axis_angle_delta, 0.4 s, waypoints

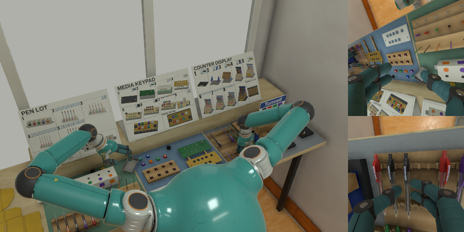R 363 -493 33, -1 -22 -98, 0 98 -22, 14, tips 0 -16 146, 12 15 147, -12 15 146. L 421 160 235, 1 -50 -86, 34 82 -47, 50, tips 0 34 145, 12 -33 147, -12 -32 146. Base. Camera -542 394 1259, 69 -35 -63, -45 -89 0

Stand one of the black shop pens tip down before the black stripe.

right position: 0.0 0.0 -1.1; rotation: 0.08 -0.68 0.73 0.1; gripper: 1.4; thumb: 0.0 0.1 0.0; index: 0.0 -0.1 0.0; middle: 0.0 0.0 0.0
left position: 0.0 0.0 0.0; gripper: 5.0; thumb: 0.0 0.0 0.0; index: 0.0 0.1 0.0; middle: 0.0 0.0 0.0
base: 0.0 0.0 0.0
